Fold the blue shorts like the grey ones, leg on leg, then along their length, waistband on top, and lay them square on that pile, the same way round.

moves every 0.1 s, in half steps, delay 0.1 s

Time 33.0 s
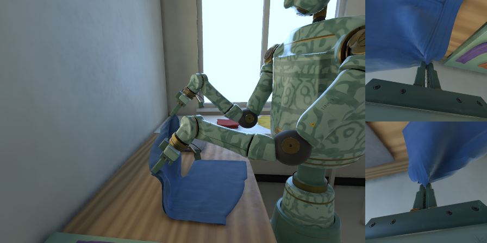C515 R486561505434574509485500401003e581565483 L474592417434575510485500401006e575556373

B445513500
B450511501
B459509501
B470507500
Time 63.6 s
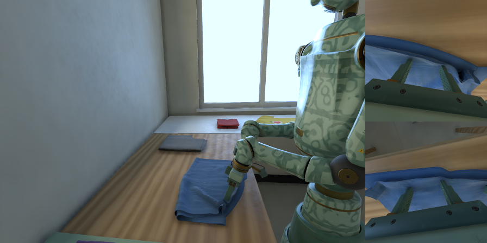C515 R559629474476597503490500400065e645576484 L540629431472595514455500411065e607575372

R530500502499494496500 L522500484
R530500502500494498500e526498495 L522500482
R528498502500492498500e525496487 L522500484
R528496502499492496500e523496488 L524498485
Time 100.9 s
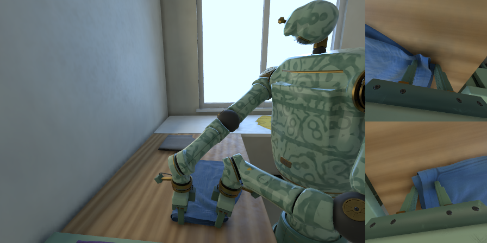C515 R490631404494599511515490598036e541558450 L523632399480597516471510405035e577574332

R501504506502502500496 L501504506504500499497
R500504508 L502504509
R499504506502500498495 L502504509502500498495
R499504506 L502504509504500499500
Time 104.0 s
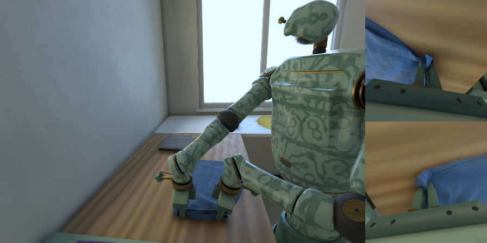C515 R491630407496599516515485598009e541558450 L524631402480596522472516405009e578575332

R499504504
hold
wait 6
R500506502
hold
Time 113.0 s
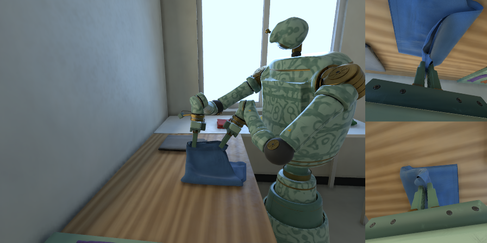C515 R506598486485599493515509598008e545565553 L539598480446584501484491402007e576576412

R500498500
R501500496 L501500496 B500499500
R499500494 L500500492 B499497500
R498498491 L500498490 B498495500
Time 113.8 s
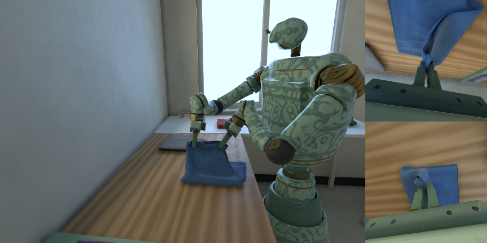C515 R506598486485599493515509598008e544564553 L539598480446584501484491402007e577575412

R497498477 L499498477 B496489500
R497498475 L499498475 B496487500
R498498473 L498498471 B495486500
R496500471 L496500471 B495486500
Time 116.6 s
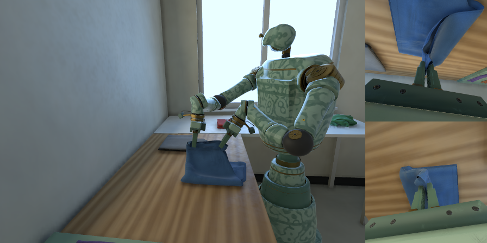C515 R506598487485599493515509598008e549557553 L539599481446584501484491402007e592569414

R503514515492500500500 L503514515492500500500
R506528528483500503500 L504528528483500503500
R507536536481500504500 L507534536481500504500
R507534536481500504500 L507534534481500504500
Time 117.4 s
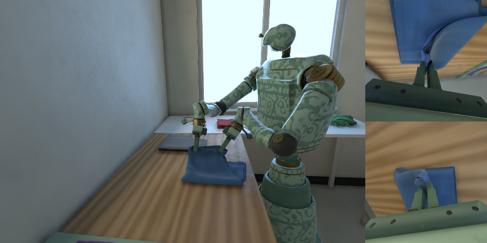C515 R508609497481594472515531594008e553570573 L541610492444581482485469406007e589577430

R504530529481500504500 L506530530481500502500
R505528526481500502500 L507526526482500500500e498512547
R504524521481500502500 L506524522482500500500e499510545
R505526524481500504500 L505526524482498500500e502512547
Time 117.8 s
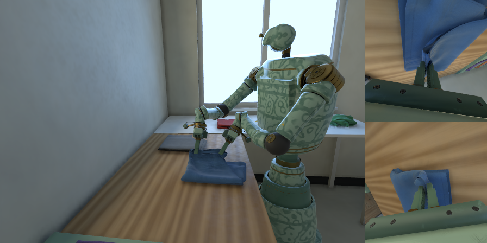C515 R509617504479588457514546588008e561578587 L542617498443576469486454412007e588582444

R505524524481502504500 L505526524482498500500
R503524523483502503500 L505524524482498500500
R504522521483500503500 L506524522484498501500
R504520521485500503500 L504520519486498499500
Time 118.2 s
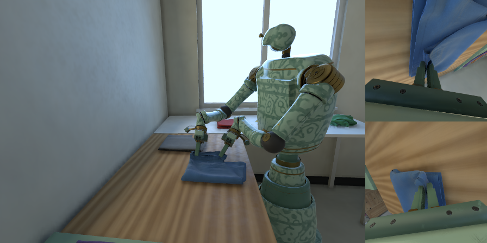C515 R510622508477582448513556582008e567582593 L543623503443572459487444418007e589584453

R504520521485500503500 L504518519486498499500
R505518517487500501500 L504516519486498499500
R502510511 L503510513
R499502504498500502500
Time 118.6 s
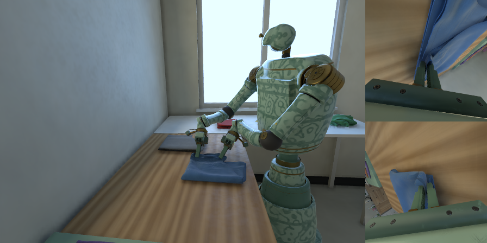C515 R511626512476576440512564576008e572584599 L543626507445567451488436424007e591585462

L500500498
hold
hold
hold
hold
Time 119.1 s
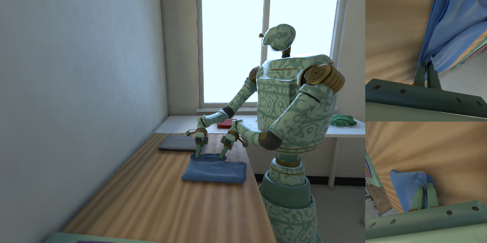C515 R511626512476576439512564576008e573584600 L543627507444568452488436424007e591585463

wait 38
R500496498500500500508 L500496498500500500509
R501494496500500500514 L499494496500500500515
R502494498 L500494498
R503496505 L501496506
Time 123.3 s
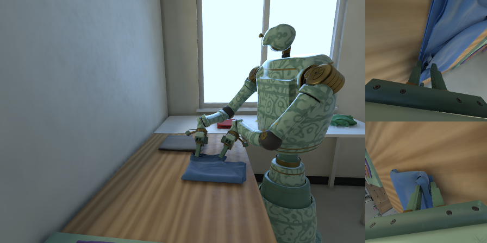C515 R511625512476576439512564576022e572584600 L543626506445568452488436424022e591585462

R503496517 L504498519
R504498528 L506498528
R507498534 L507498534
R507498536 L507498536e497494534
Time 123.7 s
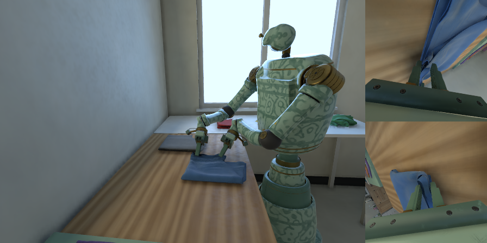C515 R511625515476576439512564576022e573583603 L544626510445568451488436424022e591585466

R507496536 L507498536e496492536
R507494536502500498508 L507494536502500500508e501494533
R506478532509500498500 L507478534511500498500e504498519
R505462526517500495510 L505460526519500496516e503502503
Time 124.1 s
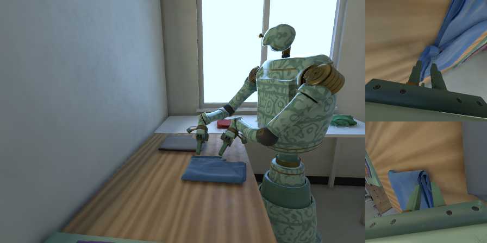C515 R513624524476577441513563577030e575580611 L545625518445568452488437424030e592584474

R503444517523500497500 L503444517521500496500e509508496
R501438513523500497500 L502438509521500496500e511510496
R501458506515500497500 L501458504513500499500e493496492
R500484502 L500484502504500501500e470480487
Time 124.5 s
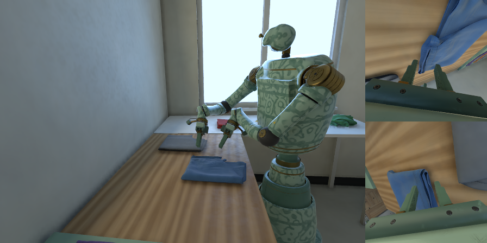C515 R513612528478585453514551585040e568574612 L546613522447577464486450415040e592585473

Le454468484
L500498500500500500500e448458485
L500498500e442446486
Le439436489
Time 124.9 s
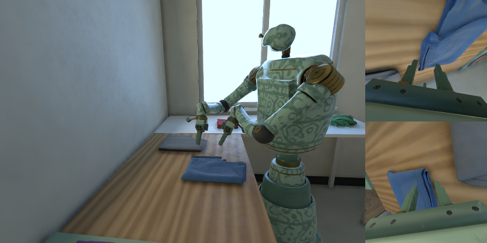C515 R513612528478586454514550585040e568574611 L546612522446576464486450415040e582576470

L500500500e440428495
Le444422503
Le451418508
L502498502e460416514
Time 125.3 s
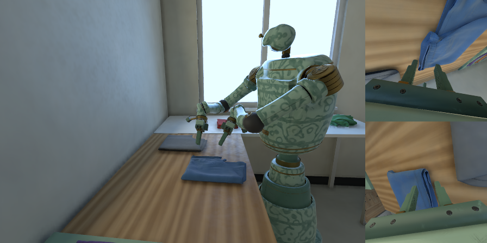C515 R513612528478586453514550585040e568574612 L546612522446576463487450415040e572564470

R502492500502498500510 L502492502502500498510e466418515
R502464500509498498500 L502462500511500496500e471428494
R500436500517500497500 L500438500517500495500
R500450498 L500450500513500497500
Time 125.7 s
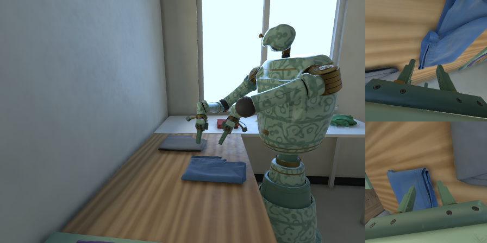C515 R513609528479587455514548587050e566573611 L546609522447577466486452413050e565547471

R502480498506500499500
hold
hold
L500498498
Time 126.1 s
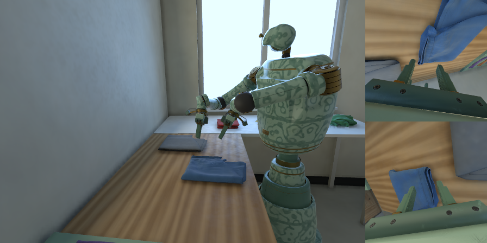C515 R513602528480590461514542590050e561569610 L546603522448580470486458411050e563543468

hold
hold
hold
B499501499
B498506494
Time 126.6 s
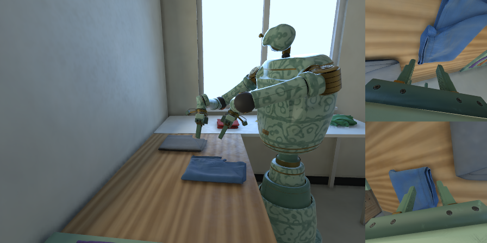C515 R513602528480590461515542590050e561569610 L546603522448580470486457411050e563543468

B496512488
B494518481
B492524475
B490531468
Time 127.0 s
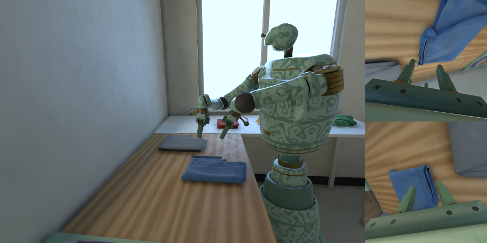C515 R516602528479590462517542589050e567569608 L548603521447580472483457411050e564543467

B488536463
B487540458
B486544454
B485549449
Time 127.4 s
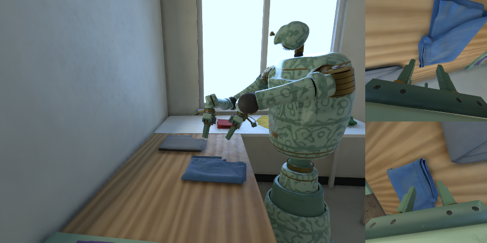C515 R525602527474590464527542587050e584569602 L556603517444580478473457413050e566543462

B484552446
B483554445
B482556443
B482557441
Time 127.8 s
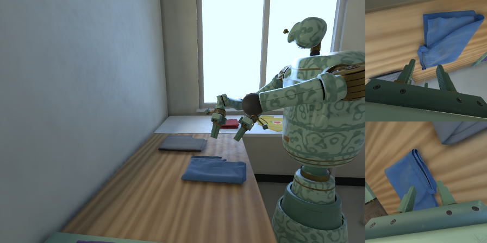C515 R538602525469590469540542581050e608569590 L567603510442580487460457419050e568543454

B483558440
B483558441
B483556443
B483553446
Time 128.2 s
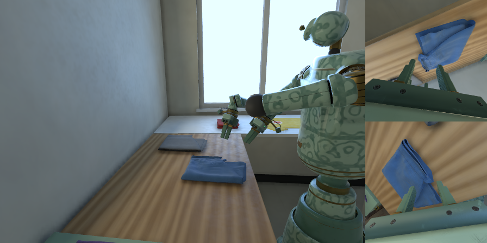C515 R551602520464590475554542573050e632569571 L578603500440580497446457427050e568543445

B484551448
B485547451
B486544454
B488538460
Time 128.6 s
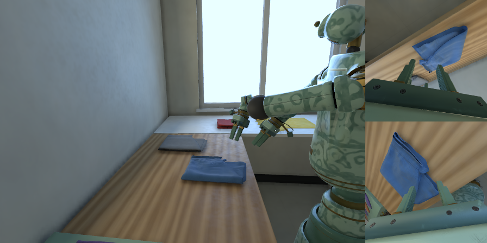C515 R563602514461590481565542564050e650569551 L585603490440580507436457436050e568543437

B489533466
R500500502 B491528471
B492523476
B494516483
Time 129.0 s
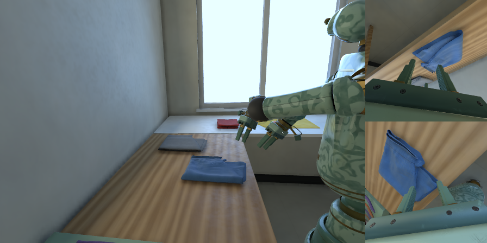C515 R570602509459590485571542556050e661569536 L590603482442580513429457444050e566543431

B496510490
hold
hold
hold
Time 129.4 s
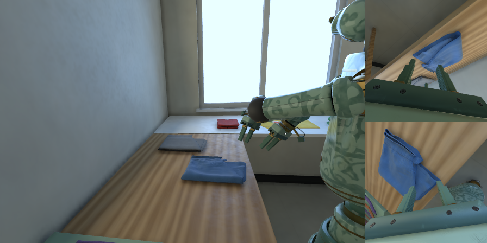C515 R572602506458590487573542554050e664569531 L591603479442580515427457446050e566543429

L496500499500498498500
L481504502503492495500
L454512507509480488500
L418520509514468481500e455512454
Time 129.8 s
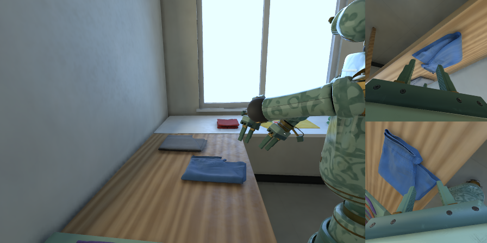C515 R572602507458590486573542554050e664569531 L589603480443581514428459444050e565544428

L383524510521460476500e440514434
L349524507528456475500
L321522495533454480500
L296516477537454487500
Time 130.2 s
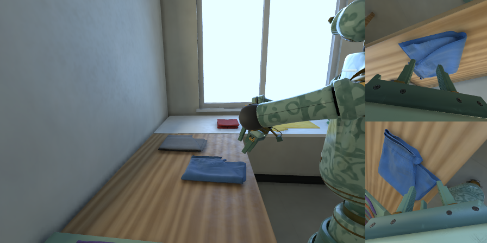C515 R572602507458590486573542554050e664569531 L566608482454588512442480421050e553547415

L288506459538458496500
L294498440534464503500
L322492434527474508500e473510404
L360490436520480510500
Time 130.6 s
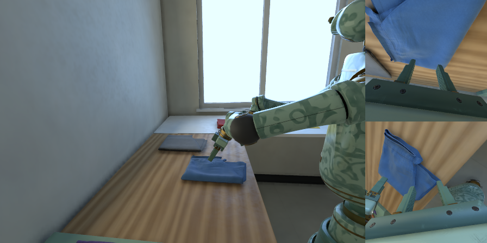C515 R572602507458590486573542554050e664569531 L517610473452585521472507404050e541550388

L413490455512488509500
L460494477
hold
hold
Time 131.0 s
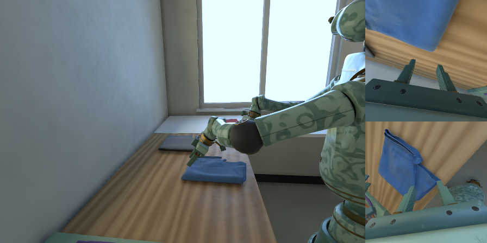C515 R572602507458590486573542554050e664569531 L501609465447582524478514403050e540550382

L502498500
hold
hold
L504496499
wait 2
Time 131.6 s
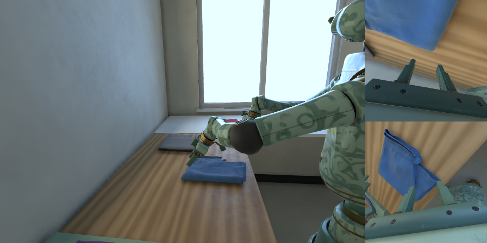C515 R572602507458590486573542554050e664569531 L501609465447581523478514403050e540550382

L500500500
hold
hold
R500500498500502500500
R499502494498506498500
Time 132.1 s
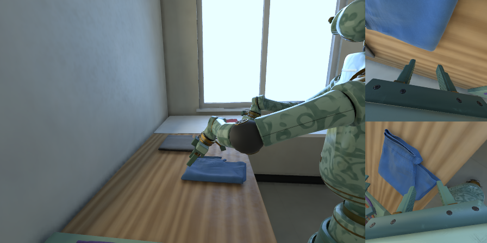C515 R572602507458590487573542553050e664569531 L501609466447581523478514403050e540550382

R496504489495512497500
R495506485493518494500
R494510478493524494500
R491510474491528494500
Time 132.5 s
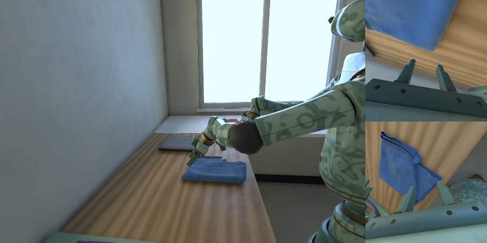C515 R571604504460591487580542544050e662569530 L501609466447581523478514403050e540550382

R490512469490532492500e475502491
R489514465490538492500e471500490
R488514461488544491500e468504485
R486512458488548491500e467504483
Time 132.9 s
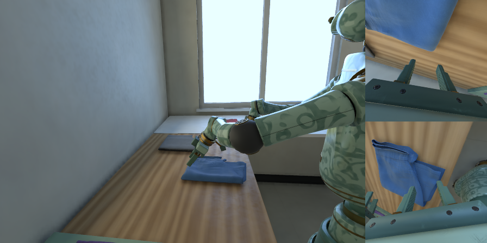C515 R568607497462592490590539518050e657570528 L501609466447581523478514403050e540550382

R487514456488550491500e465504480
R487512454487554493500e464504478
R488510452489556496500e462504478
R486510450488558498500e462502476
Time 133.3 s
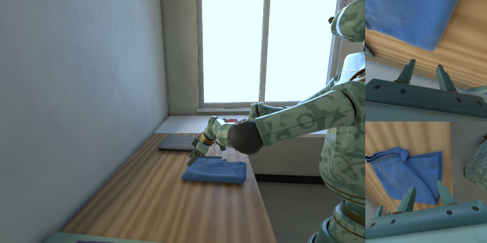C515 R565610488464593496591535479050e650571524 L501609466447581523478514403050e539550382

R486508448488560499500e461500473
R486504448487562501500e461498471
R486504450489562504500e461498471
R486502452488560508500e463496472
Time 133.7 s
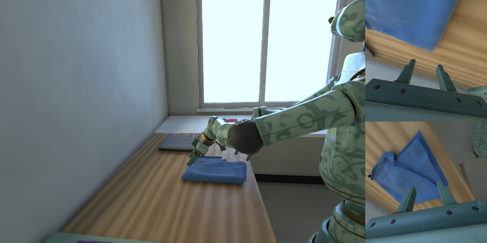C515 R562611477463593504573531439050e641571518 L501609465447581523478514403050e539550382

R488500452490558510500e465496472
R489498455489556512500e467496473
R489496457488554516500e469494473
R489494457486550517500e473494474
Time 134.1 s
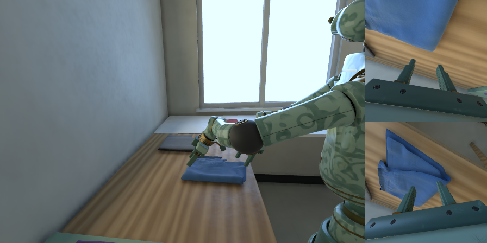C515 R559612467459590513537530412050e633571512 L501609466447581523478514403050e539551382

R492494461486544516500e475494474
R493492466488540516500e476494477
R493492468488538518500e478494479
R494492472488534516500e482494480
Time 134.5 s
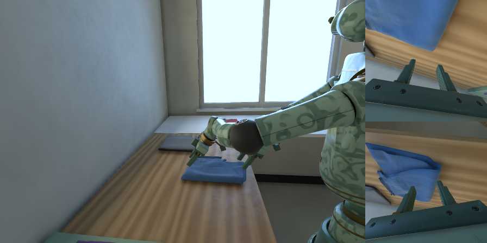C515 R557610459452586520504524403050e628569506 L501609466447581523478514403050e540550382

R495494476489528514500e485494483
R496494481491522512500e488494487
R497494485494516511500e490496490
R498494489494510507500e493498492
